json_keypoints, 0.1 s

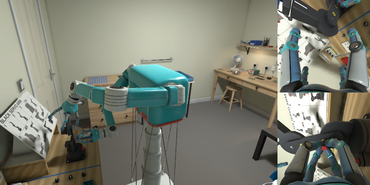R 515 -34 939, 99 -10 -1, 6 70 -71, 8, tips 0 -11 124, 13 0 123, 0 10 124, -9 0 123. L 576 21 1115, 47 -14 -87, -88 5 -48, 126, tips 0 73 123, 73 0 123, 0 -72 124, -73 0 123. Base. Camera 504 897 1595, -37 -85 -38, -92 39 0
{"right": {"points": [395.9, -21.9, 940.5, 514.4, -43.6, 948.9, 516.1, -24.3, 929.1], "thumb": [0.0, -10.9, 123.6], "index": [12.6, 0.0, 123.1], "middle": [0.0, 10.2, 124.0], "ring": [-9.3, 0.0, 122.7]}, "left": {"points": [519.8, 37.7, 1219.5, 512.2, 25.2, 1079.7, 640.1, 17.2, 1149.9], "thumb": [0.0, 72.6, 123.2], "index": [72.8, 0.0, 123.3], "middle": [0.0, -72.2, 123.6], "ring": [-72.8, 0.0, 123.1]}, "base": [0.0, 0.0, 0.000]}

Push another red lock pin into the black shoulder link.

{"right": {"points": [402.3, -23.1, 940.4, 521.1, -42.1, 945.7, 522.3, -28.2, 931.4], "thumb": [0.0, 4.5, 114.5], "index": [-8.3, -1.0, 110.2], "middle": [2.0, -11.8, 111.0], "ring": [7.8, -1.0, 112.6]}, "left": {"points": [520.0, 37.7, 1219.4, 512.4, 25.2, 1079.7, 640.3, 17.2, 1149.7], "thumb": [0.0, 72.7, 123.1], "index": [72.7, 0.0, 123.4], "middle": [0.0, -72.1, 123.5]}}
